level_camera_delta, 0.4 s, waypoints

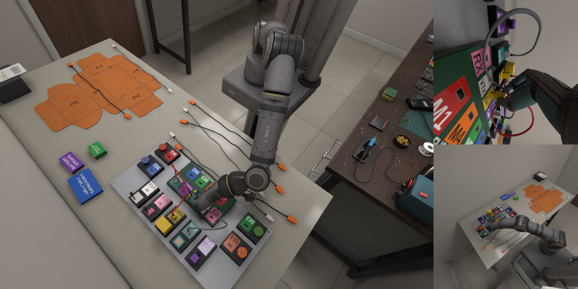R -39 649 264, -58 69 44, -65 -7 -75, 0, tips 13 31 104, 14 48 105, 6 38 53. Base. Camera 696, 4 82 58, 100 -5 0

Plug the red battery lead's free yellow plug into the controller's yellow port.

R500506502499501500501t503519492i503480491m500500500
